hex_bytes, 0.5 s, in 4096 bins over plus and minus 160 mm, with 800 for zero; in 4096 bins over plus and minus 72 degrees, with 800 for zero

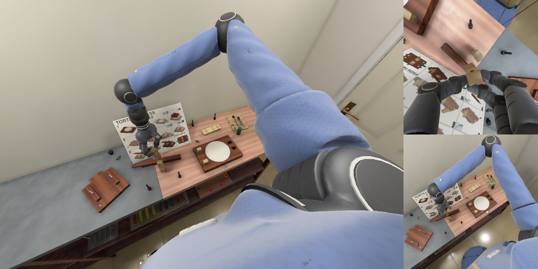R -273 626 439, -1 100 -1, -56 -1 -83, 7, tips 0 -16 174, 15 27 179, -15 2 171. Base. Head -30 49. Camera 1704, 0 75 66, 100 0 0

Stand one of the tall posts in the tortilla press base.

A6B2917E37D87FA939FFF8007FD818800800800800800800800800800800800
